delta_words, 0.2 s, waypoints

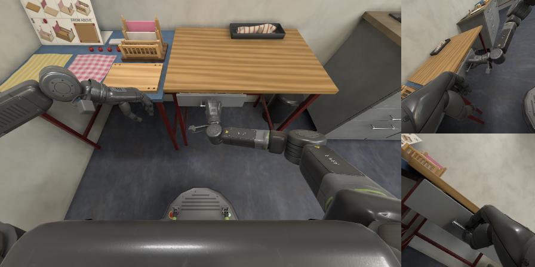R 44 559 486, -1 69 72, -1 -72 69, 0, tips 15 36 124, 20 49 124, 4 48 122, -12 50 120, -29 51 109. L -207 399 298, 18 98 -8, -76 9 -64, 29, tips 15 -25 124, 20 -69 125, 4 -69 125, -13 -69 122, -27 -71 109. Base. Head 0 54. Camera 1287, 0 87 49, 100 0 0

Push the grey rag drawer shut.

R left 1 up 1 away 12 tipleft 1t504530486i500494498m500498499r500499499l501498500 L right 0 tipaway 0 open 1t500500500m500500500r500500500l500500500
